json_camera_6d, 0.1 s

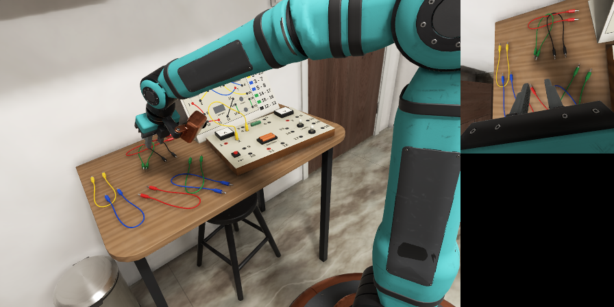R -228 -36 849, -30 54 78, 76 -35 54, 30. Base. Camera 1298, -15 -84 -52
{"arm": {"position": [-0.228, -0.036, 0.849], "rotation": [-0.570, -0.762, 0.307, 0.763, -0.353, 0.542], "gripper": 0.030}, "base": [0.000, 0.000, 0.000]}

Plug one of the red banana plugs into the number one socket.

{"arm": {"position": [-0.246, 0.039, 0.866], "rotation": [-0.694, -0.691, 0.203, 0.642, -0.466, 0.608], "gripper": 0.030}, "base": [0.000, 0.000, 0.000]}
